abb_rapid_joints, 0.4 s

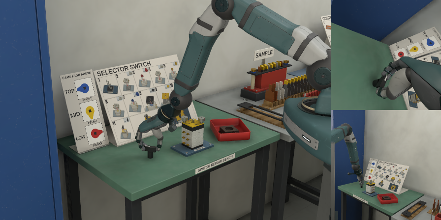R joints 41 56 105 -20 -19, 494 -373 43, -8 -19 -98, 90 -43 1, 34, tips 15 21 124, 25 71 125, 6 71 125. Torso joints 778. Base. Camera 698 1120 757, -16 -92 -36, -99 17 0
MoveAbsJ [40.9,55.7,105.0,-19.8,-19.5], vmax, fine, tool0;
g_MoveTo 34.5;
Set_thumb [15.1,21.4,124.4];
Set_index [24.6,71.2,125.4];
Set_middle [6.3,70.5,124.9];
Set_torso [777.5];
Set_base [0.0,0.0,0.0];

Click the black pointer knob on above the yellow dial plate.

MoveAbsJ [41.5,55.9,104.5,-18.8,-12.3], vmax, fine, tool0;
g_MoveTo 19.7;
Set_thumb [15.9,28.1,123.4];
Set_index [23.8,67.0,124.7];
Set_middle [6.3,68.1,124.1];
